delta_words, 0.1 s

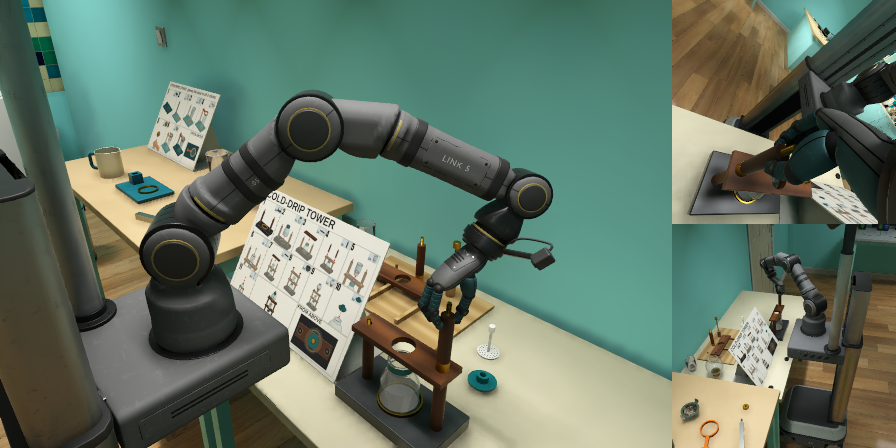R 163 449 592, 0 100 0, -97 1 -26, 16, tips 13 24 104, 18 54 105, 4 52 104. Base. Camera 708, -1 44 90, 100 1 0

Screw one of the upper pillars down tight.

R left 1 up 1 away 1 ccw 1 open 2t500499500i500501500m500501500 B500500500
